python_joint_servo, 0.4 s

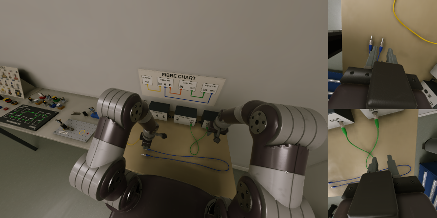R joints -1 12 22 107 0 27 1, 454 -185 1012, 20 0 -98, -1 -100 -1, 30. L joints -7 1 39 120 -30 25 129, 317 205 952, 0 21 -98, 100 8 1, 30. Torso joints 729. Base. Camera 21 19 1608, 69 17 -71, 24 -97 0
right.servo_j([-0.011, 0.212, 0.381, 1.870, 0.001, 0.475, 0.023])
right.gripper.move(0.030)
left.servo_j([-0.123, 0.013, 0.678, 2.089, -0.519, 0.443, 2.257])
left.gripper.move(0.030)
torso.move(0.729)
base.move(0.000, 0.000, 0.000)

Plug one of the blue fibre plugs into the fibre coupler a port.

right.servo_j([-0.011, 0.212, 0.381, 1.870, 0.002, 0.475, 0.022])
left.servo_j([-0.132, 0.017, 0.680, 2.088, -0.506, 0.440, 2.262])
